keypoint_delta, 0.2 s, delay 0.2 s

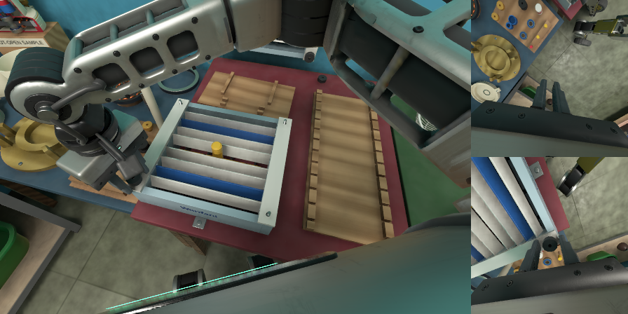R -192 355 181, 0 100 0, -45 0 -90, 37. L -409 165 143, 0 100 0, 23 0 -97, 13. Base. Head -13 57. Camera 442, 0 84 54, 100 0 0

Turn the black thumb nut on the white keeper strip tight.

R500500500475500469523500531 L500500500 B500500500
